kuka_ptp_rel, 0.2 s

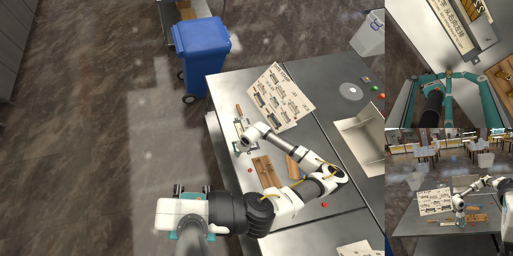R joints 53 68 -77 112 -111 75 4, 379 -289 887, 0 0 -100, -76 -65 0, 9, tips 0 -14 199, 12 8 199, -3 2 198. Torso joints 494. Base. Camera 36 -8 1997, 42 2 -91, 4 -100 -1

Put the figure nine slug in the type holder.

GRIP(0.0)
